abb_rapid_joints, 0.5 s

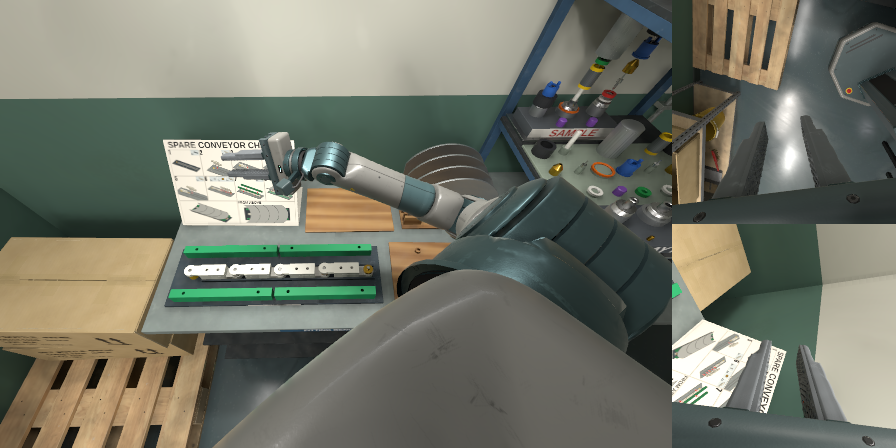R joints 12 43 -20 123 -145 38 120, 651 -216 379, 83 49 -27, 37 -12 92, 30. L joints 157 51 -116 128 -44 104 47, 339 308 694, -5 22 -98, -34 -92 -19, 40. Torso joints 897. Base. Head -43 54. Camera 107 -50 852, 42 -40 -81, -68 -73 0
T_ROB_R: MoveAbsJ [12.5,43.2,-20.2,123.5,-145.0,38.2,120.4], vmax, fine, tool0;
T_ROB_R: g_MoveTo 30.4;
T_ROB_L: MoveAbsJ [157.0,51.0,-116.0,127.6,-44.1,103.7,47.3], vmax, fine, tool0;
T_ROB_L: g_MoveTo 39.7;
Set_torso [896.6];
Set_base [0.0,0.0,0.0];
Set_head [-43.0,54.3];

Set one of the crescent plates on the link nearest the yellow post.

T_ROB_R: MoveAbsJ [-0.9,48.6,0.8,130.2,-145.7,62.8,144.6], vmax, fine, tool0;
T_ROB_L: MoveAbsJ [157.0,50.9,-116.0,127.6,-44.2,103.6,47.3], vmax, fine, tool0;
